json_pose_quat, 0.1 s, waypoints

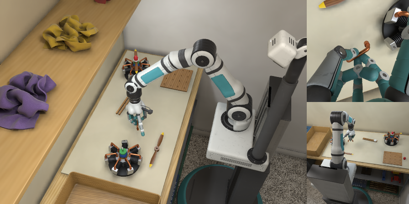R 564 74 138, -9 14 -99, 96 28 -5, 6, tips 0 -11 146, 112 -36 129, 6 9 147, -7 9 147, 20 7 93. Base. Camera 172 1082 1487, 19 -64 -74, -96 -28 0
{"arm": {"position": [0.564, 0.074, 0.138], "rotation": [0.079, -0.600, -0.795, -0.029], "gripper": 0.006, "thumb": [0.000, -0.011, 0.146], "index": [0.112, -0.036, 0.129], "middle": [0.006, 0.009, 0.147], "ring": [-0.007, 0.009, 0.147], "little": [0.020, 0.007, 0.093]}, "base": [0.000, 0.000, 0.000]}

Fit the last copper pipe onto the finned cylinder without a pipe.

{"arm": {"position": [0.591, 0.145, 0.137], "rotation": [0.073, -0.613, -0.786, -0.031], "gripper": 0.000, "thumb": [0.000, -0.002, 0.141], "index": [0.111, -0.037, 0.129], "middle": [0.000, 0.002, 0.143], "ring": [-0.001, 0.002, 0.142], "little": [0.020, 0.007, 0.094]}, "base": [0.000, -0.001, 0.000]}
